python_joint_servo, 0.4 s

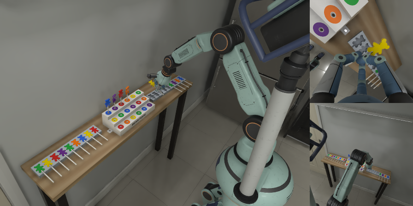R joints 9 32 98 3 22 54, 589 -100 87, 36 -6 -93, 37 -91 20, 0, tips 0 -7 146, -7 -2 133, -8 7 145. Torso joints 291. Base. Camera -58 827 908, 44 -63 -64, -77 -63 9
arm.servo_j([0.165, 0.555, 1.716, 0.051, 0.381, 0.942])
arm.gripper.move(0.000)
arm.move_thumb(0.000, -0.007, 0.146)
arm.move_index(-0.007, -0.002, 0.133)
arm.move_middle(-0.008, 0.007, 0.145)
torso.move(0.291)
base.move(0.000, 0.000, 0.000)

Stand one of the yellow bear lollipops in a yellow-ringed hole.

arm.servo_j([0.049, 0.481, 1.998, 0.047, -0.259, 1.003])
arm.move_thumb(0.000, 0.004, 0.139)
arm.move_index(-0.006, -0.004, 0.134)
arm.move_middle(0.004, -0.002, 0.137)
